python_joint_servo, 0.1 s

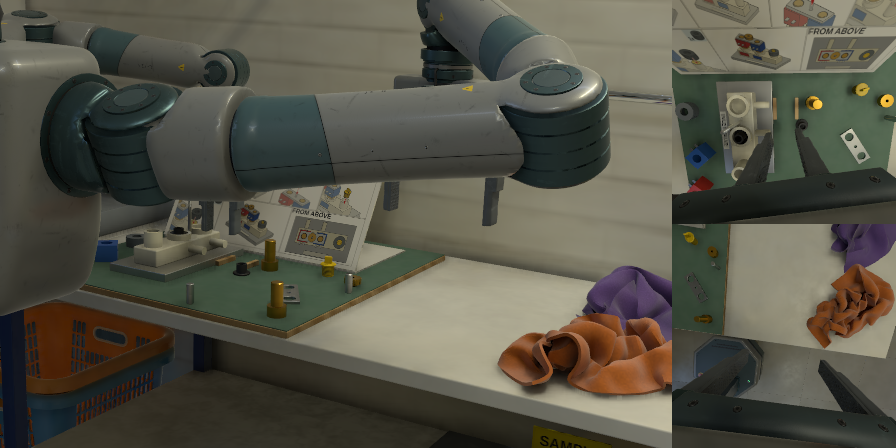R joints 116 78 -91 124 -72 107 -131, 417 -434 219, 0 0 -100, 0 -100 0, 128. L joints 99 21 -98 97 -82 85 -97, 598 47 91, 0 1 -100, 13 -99 -1, 41. Torso joints 546. Base. Camera -775 -968 495, 84 49 -23, 51 -86 4
right.servo_j([2.016, 1.361, -1.583, 2.164, -1.250, 1.865, -2.290])
right.gripper.move(0.128)
left.servo_j([1.726, 0.366, -1.708, 1.693, -1.439, 1.477, -1.697])
left.gripper.move(0.041)
torso.move(0.546)
base.move(0.000, 0.000, 0.000)

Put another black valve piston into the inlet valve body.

right.servo_j([2.017, 1.360, -1.582, 2.166, -1.248, 1.866, -2.287])
left.servo_j([1.687, 0.281, -1.725, 1.634, -1.470, 1.444, -1.564])
